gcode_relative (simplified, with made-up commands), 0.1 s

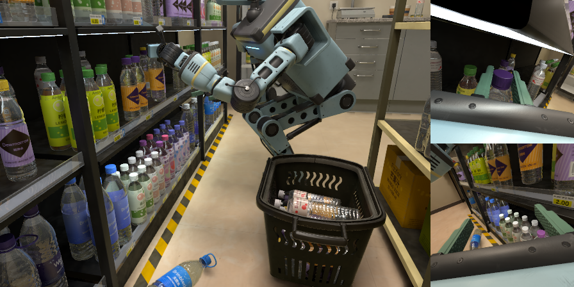R 484 20 548, 86 52 -4, 52 -86 1, 110. L 687 23 774, 29 -95 11, -96 -29 1, 31. Base. Camera 742 1393 843, -21 -91 -35, -97 23 -2

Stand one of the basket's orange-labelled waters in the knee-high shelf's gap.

T2 G91 G1 X1.1 Y-1.0 Z-7.5 A0.0 B0.0 C0.0 S21.4
